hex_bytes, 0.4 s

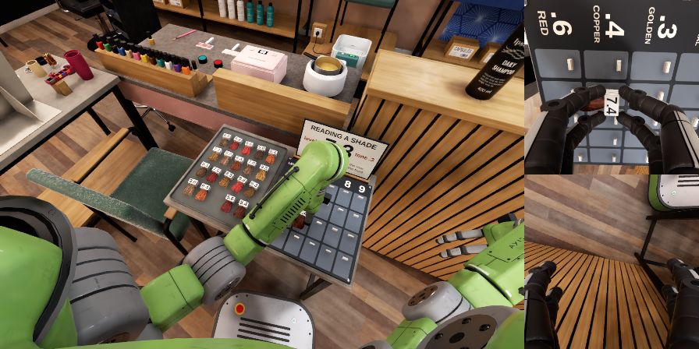R 553 609 158, 0 100 0, -98 0 18, 126, tips 18 -74 147, 18 74 147, -18 74 147, -18 -74 147. L 122 621 279, -1 100 0, 42 0 91, 14, tips 18 15 146, 18 -15 147, -18 -14 146, -18 14 146. Base. Head 10 56. Camera 684, 0 83 55, 100 0 0

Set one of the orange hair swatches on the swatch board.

80080080080080080000080080080080080080080080080080080080059684B8E97F87F281EFFF800800800800800800800800800800800800800800800800800
